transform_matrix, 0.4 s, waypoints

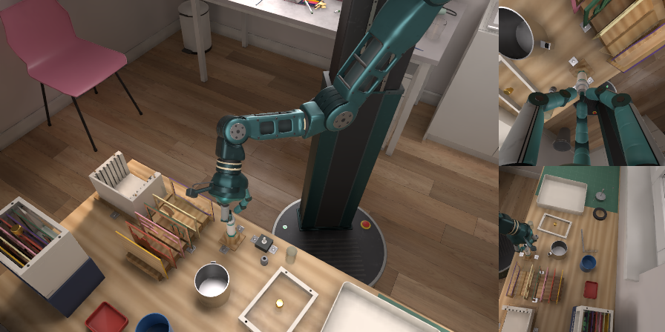R 275 -421 152, 0 0 -100, -97 22 0, 18, tips 0 -18 152, 14 8 153, -15 9 152. Base. Camera 815 -384 959, -65 2 -76, 3 100 0
matrix: -0.224 -0.975 -0.001 0.275 -0.975 0.224 0.000 -0.421 0.000 0.001 -1.000 0.152; gripper: 0.018; thumb: 0.000 -0.018 0.152; index: 0.014 0.008 0.153; middle: -0.015 0.009 0.152
base: 0.000 0.000 0.000

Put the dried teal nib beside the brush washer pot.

gripper: 0.002; thumb: 0.000 -0.009 0.153; index: 0.006 0.003 0.153; middle: -0.008 0.004 0.153
